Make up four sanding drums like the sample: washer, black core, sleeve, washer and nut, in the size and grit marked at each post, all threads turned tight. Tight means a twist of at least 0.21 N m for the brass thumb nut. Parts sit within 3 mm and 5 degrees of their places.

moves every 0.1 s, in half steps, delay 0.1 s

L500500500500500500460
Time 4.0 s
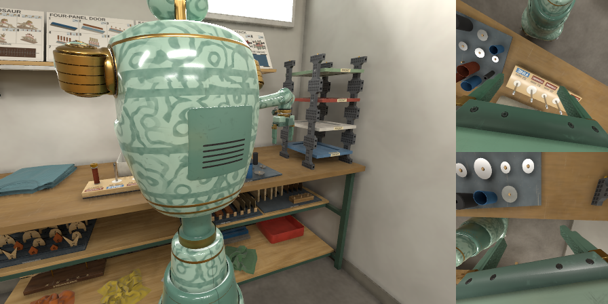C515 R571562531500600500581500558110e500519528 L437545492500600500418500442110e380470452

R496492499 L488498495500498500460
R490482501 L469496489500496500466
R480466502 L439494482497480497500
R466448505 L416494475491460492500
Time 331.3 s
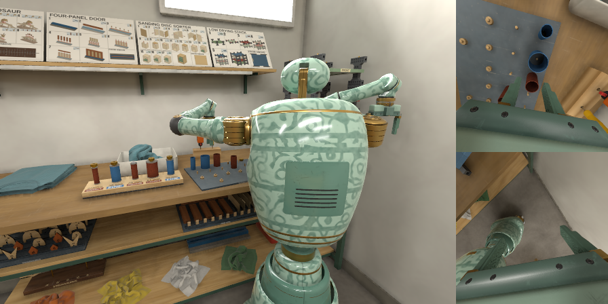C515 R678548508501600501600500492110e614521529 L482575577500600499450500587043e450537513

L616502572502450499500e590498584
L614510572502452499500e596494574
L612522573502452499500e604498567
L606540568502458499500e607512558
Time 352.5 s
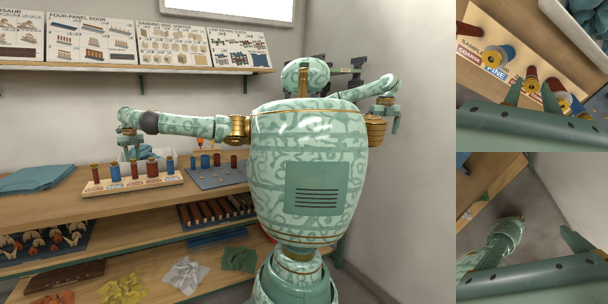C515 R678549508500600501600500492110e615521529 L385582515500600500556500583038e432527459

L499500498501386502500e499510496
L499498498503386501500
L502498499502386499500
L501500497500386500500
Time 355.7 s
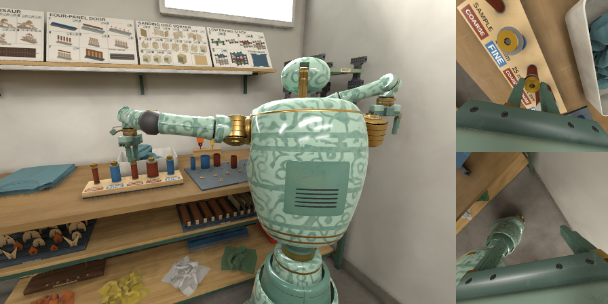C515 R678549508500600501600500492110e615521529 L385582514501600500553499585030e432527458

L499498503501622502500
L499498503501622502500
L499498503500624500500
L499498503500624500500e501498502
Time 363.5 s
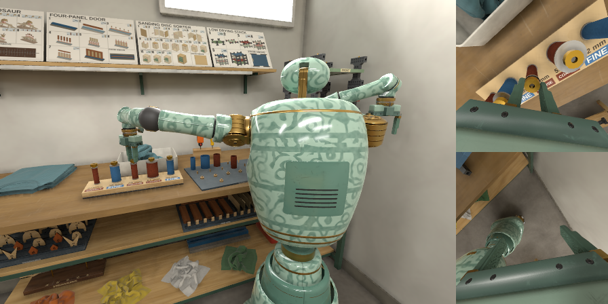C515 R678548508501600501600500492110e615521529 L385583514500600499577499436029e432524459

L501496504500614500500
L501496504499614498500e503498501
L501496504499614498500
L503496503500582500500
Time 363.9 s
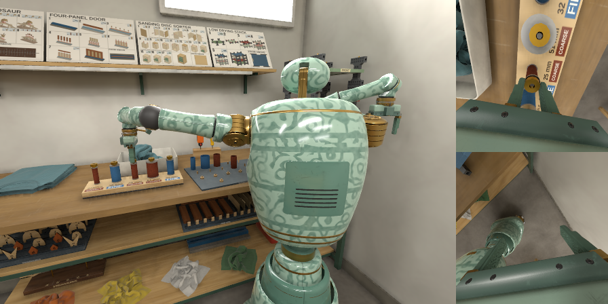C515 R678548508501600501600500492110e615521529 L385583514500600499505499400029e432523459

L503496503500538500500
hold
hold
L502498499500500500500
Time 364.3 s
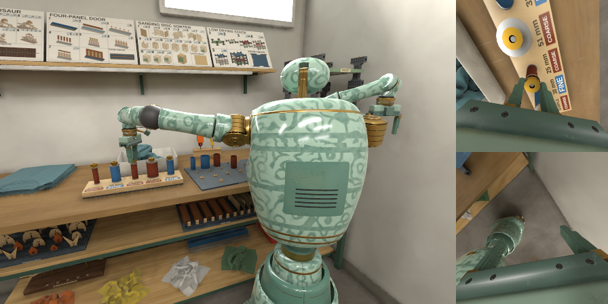C515 R678548508501600501600500492110e615521529 L385583514500600500478500402029e433522459

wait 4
L502498499500500500500
hold
hold
hold
L502498499500500500510
L502498499500500500508
hold
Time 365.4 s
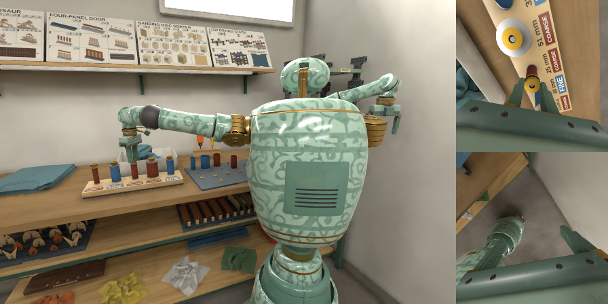C515 R678548508501600501600500492110e615521529 L385583514500600500477500403039e433522459

hold
L499500498500482500500
L500498500500438500500
L501496502502402499500
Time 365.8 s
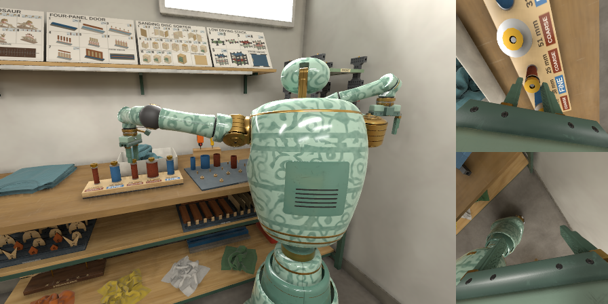C515 R678548508500600501600500492110e615521529 L385583514500600499487499401037e433522459

L501496502503388501500
L500498500503386501500e499506496
L500500500500386500500
L502500499502386499500
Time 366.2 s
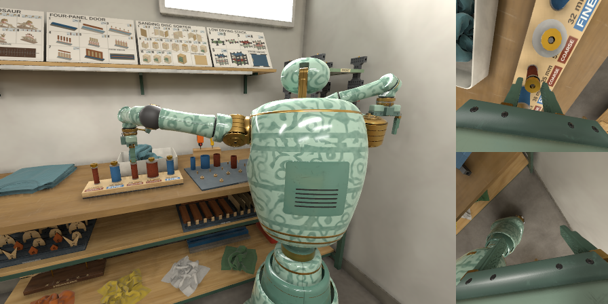C515 R678549508500600501600500492110e615521529 L385582515500600500563500422037e432523460

L499500498502386499500
L499498498502386499500e499510496
L500498500500388500500
L502498499500386500500
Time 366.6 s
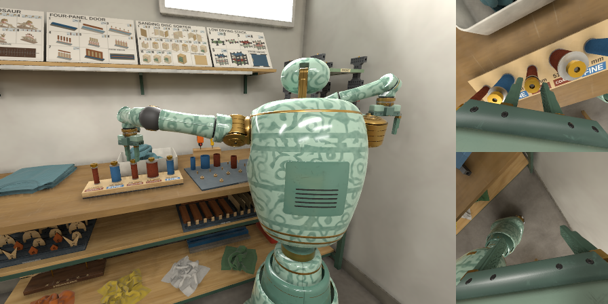C515 R678548508500600501600500492110e615521529 L385582515501600500600499493037e432525459

L502500499500386500500
L500500500503386501500
L500500500501388502500e499512496
L499498498500386500500
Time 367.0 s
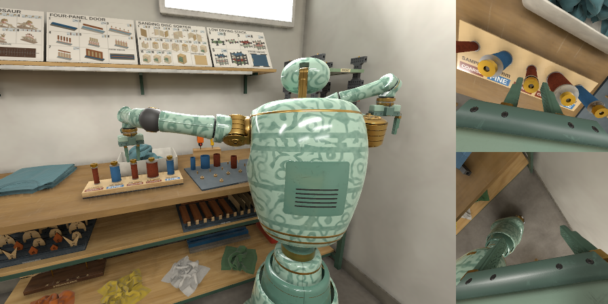C515 R678549508500600501600500492110e615521529 L385582515500600500573500568037e432526459

L502500499502386499500
L501500497502386499500
L499498498500386500500
L500498500500386500500
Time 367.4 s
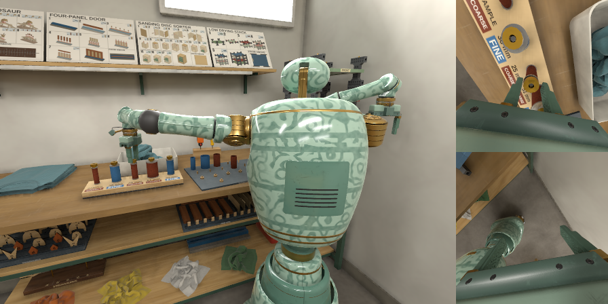C515 R678549508500600501600500492110e615521529 L385582515500600501500499600037e432526458

L500500500500386500500e500510500
L499500498502388499500
L500500500502388499500
L501500497500386500500
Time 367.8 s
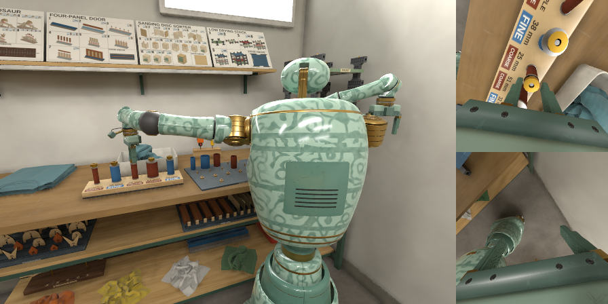C515 R678549508500600501600500492110e615521529 L385582515500600501427499568037e432528458

L502500499500386500500
L499498498500386500500e500510500
L499498498502386499500
L500500500502386499500
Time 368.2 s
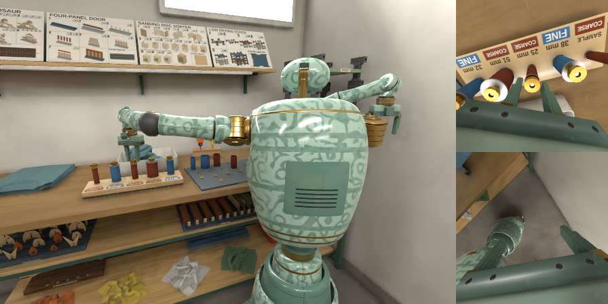C515 R678549508500600501600500492110e615521529 L385582515500600500400500492037e432529458

L502500499500386500500
L502500499500404500463
L502500499500446500500
L502500499
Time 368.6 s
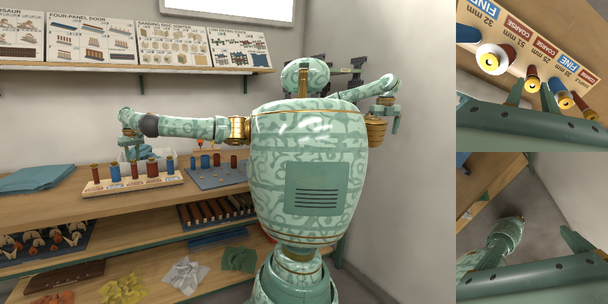C515 R678548508501600501600500492110e615521529 L385582515499600500431499428030e432530458

hold
L502498499500518500500
L502498499500562500500
L502498499500600500500e499500498
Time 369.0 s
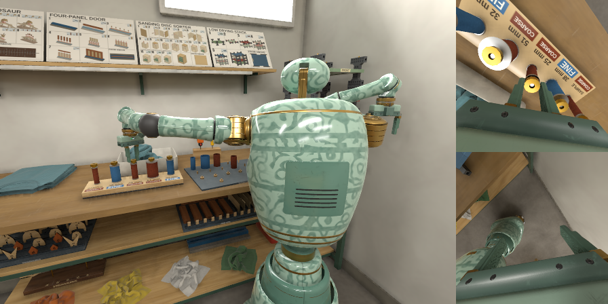C515 R678548508501600501600500492110e615521529 L385582515499600500426499433030e432529458

L502498499500616500500
L502498499500620500500
L502498499498618501500
L500498500498618501500
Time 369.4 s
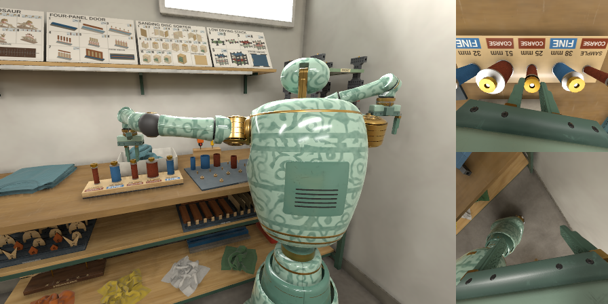C515 R678548508501600501600500492110e615521529 L385582515500600501400499509029e432528458

L500498500498618501500e501498502
L500498500500618500500
L500498500500618500500
L500498500500618500500
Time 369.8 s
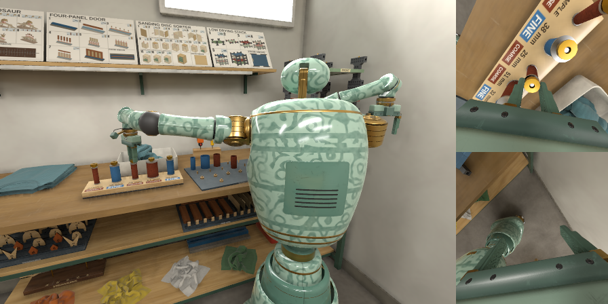C515 R678548508500600501600500492110e615521529 L385583515500600500441500581029e432527458

L500498500498618501500e502496499
L500498500498618501500
L499498503500618500500
L499498503500620500500e503498501
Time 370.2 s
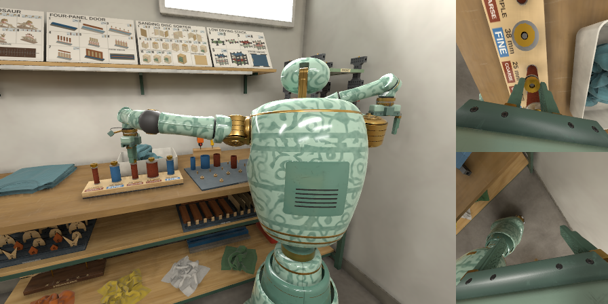C515 R678548508501600501600500492110e615521529 L385583514501600500521500598029e432526459

L499498503501620502500
L500500500500486500500
hold
hold
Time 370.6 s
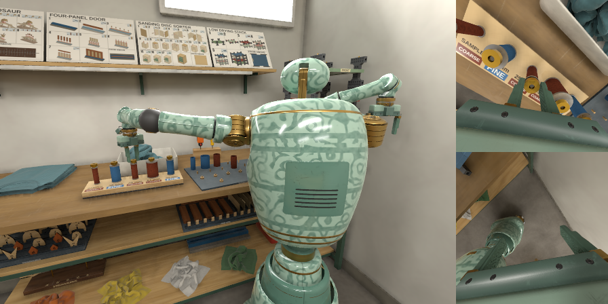C515 R678548508501600501600500492110e615521529 L385583515500600500548500588029e432526459

hold
hold
L502500499500532500500
L502500499500566500500
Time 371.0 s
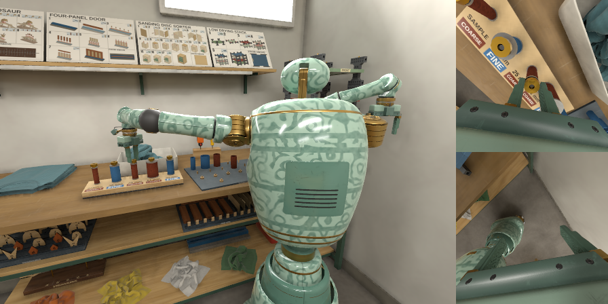C515 R678548508501600501600500492110e615521529 L385583515500600500552500585029e432525459

L502500499500584500500
L502500499497586499500
L502500499498586501500
L500500500500582500500e499502498
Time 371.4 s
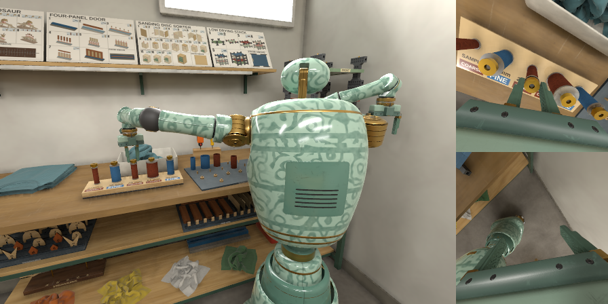C515 R678548508501600501600500492110e615521529 L385583514500600499591500541031e432524459

L500498500500568500500
L500498500500552500500
L499498498498544501500
L499498498500542500500
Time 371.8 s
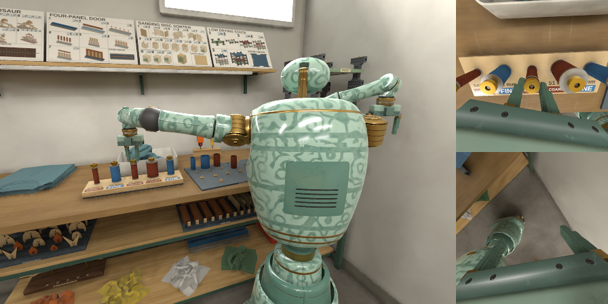C515 R678549508500600501600500492110e615521529 L385583515500600499600500501031e432524459

L499498498500540500500
L499498498500542500500
L499498498500542500500
L499498498501538502500
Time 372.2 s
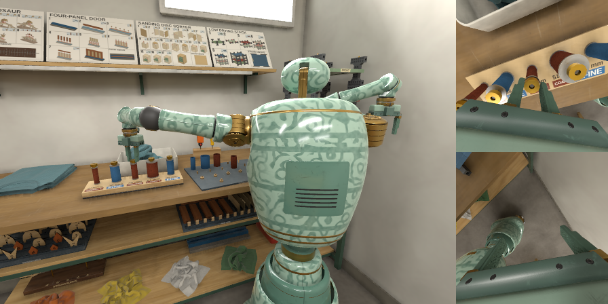C515 R678549508500600501600500492110e615521529 L385583515500600499596499471030e432523459

L500498500501524502500
hold
hold
L500498500500502500512
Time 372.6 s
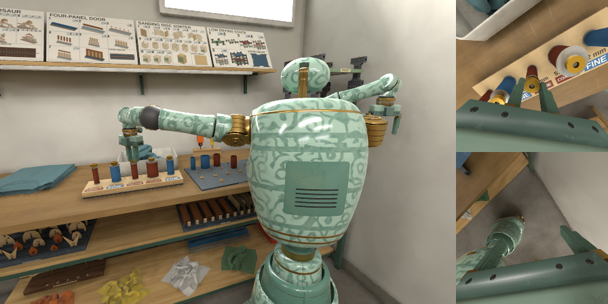C515 R678548508500600501600500492110e615521529 L385583514500600500592500462029e432523459

hold
hold
L499500498
L499498498500496500500
L499484498500474500500
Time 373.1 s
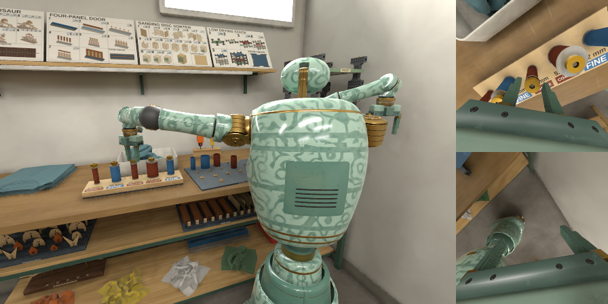C515 R678548508500600501600500492110e615521529 L385583515500600500592500461042e432523459

L502468499500452500500
L502460499500440500500e499502503
L502462499500444500500e499504503
L500478500500464500500e501498502
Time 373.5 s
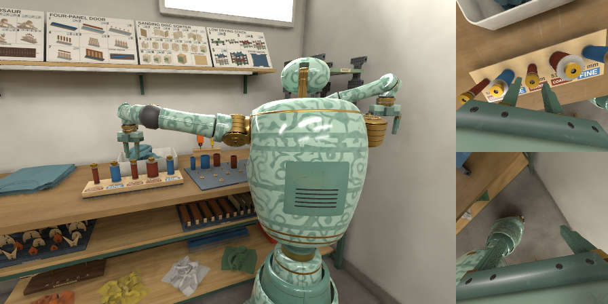C515 R678549508500600501600500492110e615521529 L385576515500600499600500494042e432523459

L499492498500486500500
hold
hold
hold
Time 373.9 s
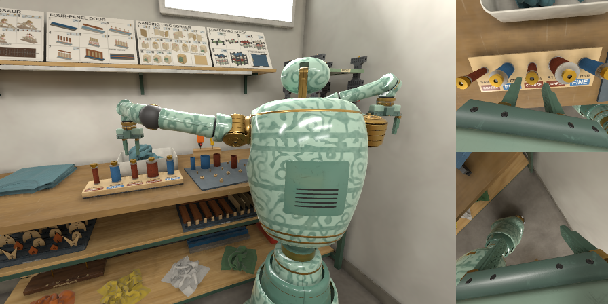C515 R678549508500600501600500492110e615521529 L385575514500600499600500505042e433522460

B497505500
B493515500
B489524500
B487530500
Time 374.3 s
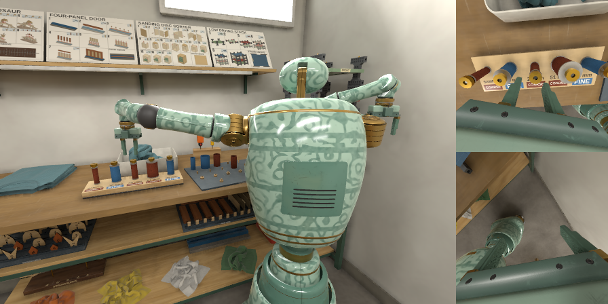C515 R672549506500600501600500492110e609521527 L380574512500600499600500505042e427522457

B486532500
B486530500
B489524500
B493516500
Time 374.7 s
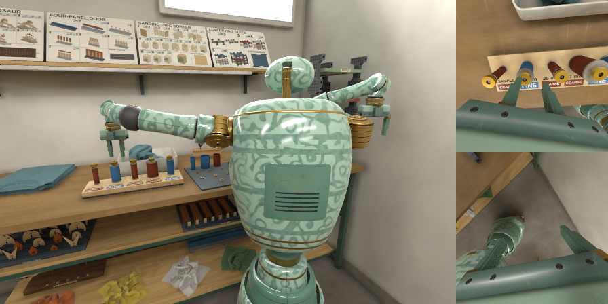C515 R659548501501600501600499492110e597521522 L367575508500600499600500505042e415522453

hold
hold
hold
hold
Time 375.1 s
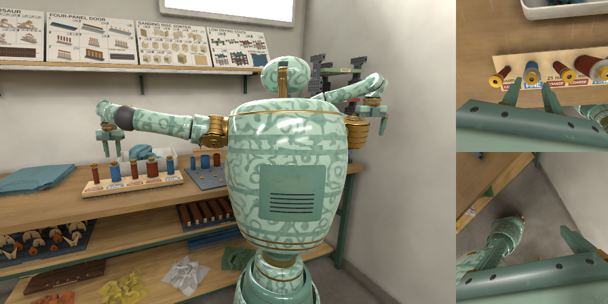C515 R658549500500600501600500492110e595521522 L366574507500600499600500505042e413522452

hold
hold
hold
hold
